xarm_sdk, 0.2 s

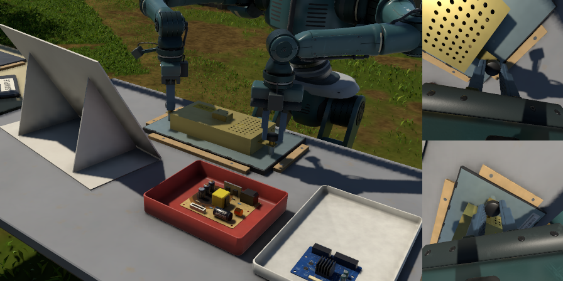R 515 -153 64, 0 0 -100, -75 -66 0, 25. L 516 155 65, 0 0 -100, -42 91 0, 25. Base. Camera 1392 586 520, -74 -51 -44, -58 81 3
right.set_servo_cartesian([514.7, -153.3, 63.6, 179.8, -0.1, -48.6])
right.set_gripper_position(192)
left.set_servo_cartesian([515.5, 154.7, 64.7, 180.0, 0.2, -155.0])
left.set_gripper_position(196)
base.move(0.0, 0.0, 0.0)

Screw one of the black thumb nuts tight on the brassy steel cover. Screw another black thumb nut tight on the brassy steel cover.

right.set_servo_cartesian([514.7, -153.4, 63.6, 180.1, 0.5, -77.3])
right.set_gripper_position(2)
left.set_servo_cartesian([515.0, 153.8, 64.7, 179.2, -0.3, -183.7])
left.set_gripper_position(0)
base.move(-0.2, -0.1, 0.0)
